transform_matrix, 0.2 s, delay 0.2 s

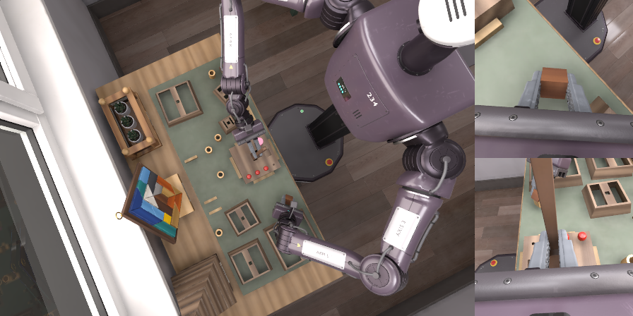R 395 -5 181, 0 83 -56, 100 0 0, 11. L 349 219 52, -41 -40 -82, -69 72 0, 31. Base. Camera 520 84 1191, -5 -11 -99, -90 44 0
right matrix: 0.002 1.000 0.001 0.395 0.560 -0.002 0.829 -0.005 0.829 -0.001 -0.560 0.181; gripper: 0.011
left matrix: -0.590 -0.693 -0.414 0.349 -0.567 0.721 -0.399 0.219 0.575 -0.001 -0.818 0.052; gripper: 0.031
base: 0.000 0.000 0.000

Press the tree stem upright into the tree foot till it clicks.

right matrix: 0.002 1.000 0.004 0.396 0.564 -0.004 0.826 -0.009 0.826 0.001 -0.564 0.177; gripper: 0.000
left matrix: -0.590 -0.693 -0.414 0.349 -0.566 0.721 -0.400 0.219 0.576 -0.001 -0.817 0.052; gripper: 0.000
